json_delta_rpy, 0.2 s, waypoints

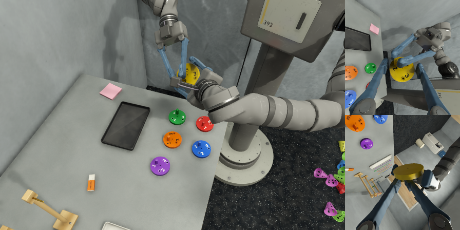R 545 -146 334, 61 68 -41, -49 73 47, 10. L 518 -130 326, -48 -75 -45, -73 6 69, 84. Camera 981 185 873, -46 -37 -80, -62 78 -1

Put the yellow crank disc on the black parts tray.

{"right": {"grip": 0.00}, "left": {"position": {"x": 2.2, "y": 0.7, "z": 2.0}, "rotation": {"roll": 1.7, "pitch": -2.3, "yaw": 2.1}, "grip": 0.49}}
